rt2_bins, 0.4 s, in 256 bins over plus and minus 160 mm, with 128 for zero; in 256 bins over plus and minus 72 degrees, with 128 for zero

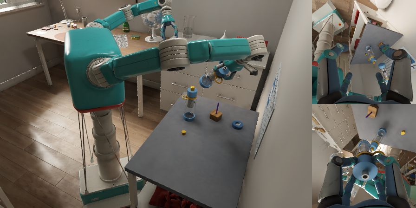R 532 -352 373, -1 70 -71, -100 0 2, 44, tips 0 -27 121, 30 0 122, 0 30 122, -27 0 122. L 492 187 345, 0 -54 -84, 95 27 -18, 93, tips 0 53 123, 54 0 123, 0 -53 123, -53 0 123. Base. Camera -20 -1099 810, 26 77 -58, 95 -31 1

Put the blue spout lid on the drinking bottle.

0 132 110 95 99 128 129 197 128 128 128 128 128 128 128 128 128 128 128 129 127 168 130 161 128 127 65 128 128 128 128 128 128 128 128 128 128 128 128 128 128 128
